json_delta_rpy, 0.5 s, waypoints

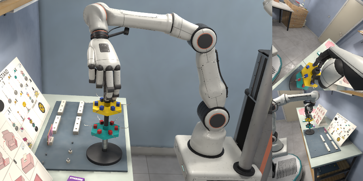R 529 137 281, -1 2 -100, -24 97 2, 38, tips 21 37 176, 34 96 178, 9 97 177, -14 57 94, -30 55 84. Base. Camera 543 1111 721, -11 -91 -40, -99 8 9

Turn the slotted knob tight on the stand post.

{"arm": {"position": {"x": 1.3, "y": -0.6, "z": 0.0}, "rotation": {"roll": 0.1, "pitch": 0.5, "yaw": 7.4}, "thumb": {"thumb_x": -0.2, "thumb_y": -0.1, "thumb_z": 0.0}, "ring": {"ring_x": -0.1, "ring_y": 0.1, "ring_z": -0.9}, "little": {"little_x": 0.2, "little_y": 0.1, "little_z": -0.5}}, "base": {"forward": 0.0, "left": 0.1, "turn_left": 0.0}}
